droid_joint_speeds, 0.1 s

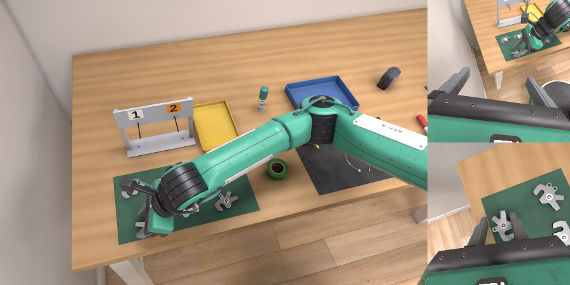R joints 70 15 -79 91 -126 69 33, 642 89 34, 37 35 -86, 68 -73 0, 43. L joints 47 60 -20 107 96 -80 149, 598 324 255, 41 -62 -67, -89 -45 -13, 110. Torso joints 562. Camera 361 203 735, 35 -47 -81, -78 -63 3

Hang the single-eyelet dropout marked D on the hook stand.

[-0.05, -0.07, -0.04, -0.14, -0.05, -0.09, -0.04, 0.62, 0.00, 0.00, 0.00, 0.00, 0.00, 0.00, 0.00, 0.00, 0.000]
